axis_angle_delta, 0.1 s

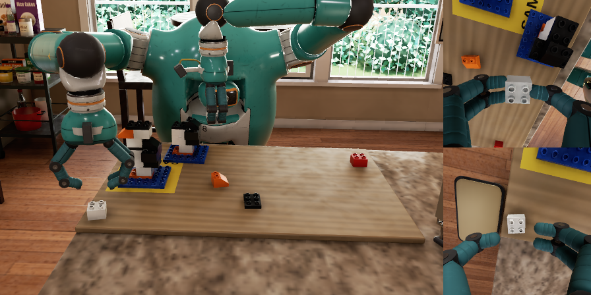R 635 -223 68, -1 0 -100, -17 98 0, 43, tips 0 -31 129, 12 29 131, -12 29 131. L 410 -9 116, -1 1 -100, -99 -13 0, 26, tips 0 23 129, 12 -20 130, -12 -20 130. Base. Camera 1361 -25 438, -93 3 -38, 3 100 1

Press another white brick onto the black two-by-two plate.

right position: 0.3 -0.4 -2.2; rotation: -0.09 -0.32 -0.94 1.5; gripper: 4.3; thumb: 0.0 0.0 0.1; index: 0.0 0.0 0.0; middle: 0.0 0.0 0.0
left position: -2.8 -4.8 1.0; rotation: 0.00 0.00 -1.00 8.9; gripper: 1.1; thumb: 0.0 -0.9 -0.4; index: 0.0 0.8 -0.3; middle: 0.0 0.8 -0.4
base: 0.0 0.0 0.0
